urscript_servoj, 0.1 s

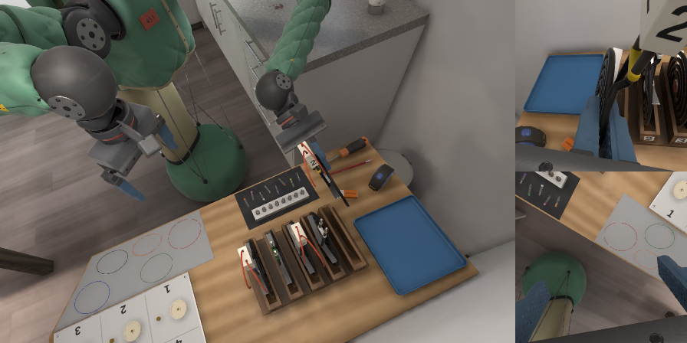R joints 11 121 -8 123 118 -76 25, 523 -538 340, 0 0 -100, 0 -100 0, 110. L joints 87 4 -92 92 31 -59 49, 816 -363 211, 71 -48 -51, -68 -65 -34, 6. Torso joints 625. Camera 856 -684 745, -29 42 -86, 92 37 -13
servoj([0.1877, 2.1159, -0.1477, 2.1535, 2.0565, -1.3343, 0.4333]) # right
rq_move(0) # right
servoj([1.5122, 0.0635, -1.5989, 1.6099, 0.5497, -1.0342, 0.8490]) # left
rq_move(241) # left
set_torso([0.625])

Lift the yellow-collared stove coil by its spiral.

servoj([0.1873, 2.1178, -0.1440, 2.1519, 2.0590, -1.3364, 0.4329]) # right
servoj([1.5359, 0.0555, -1.6555, 1.6424, 0.4103, -1.0752, 0.8476]) # left
rq_move(255) # left
set_torso([0.624])
